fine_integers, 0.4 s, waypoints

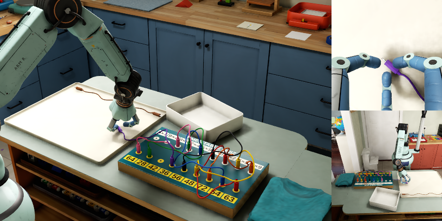R 493 -36 828, 25 43 -87, -43 -76 -49, 24, tips 0 -20 133, 17 10 133, -17 10 133. Base. Camera -552 -984 1669, 71 50 -49, 57 -82 -2
49337,-3642,82826,-25484,6752,-1858,2381,0,-2007,13268,1686,1024,13269,-1725,995,13260,0,0,0

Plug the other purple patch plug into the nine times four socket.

48694,-3889,82627,-25417,7045,-1939,2393,0,-2012,13265,1707,1003,13278,-1737,994,13253,-8,-15,0
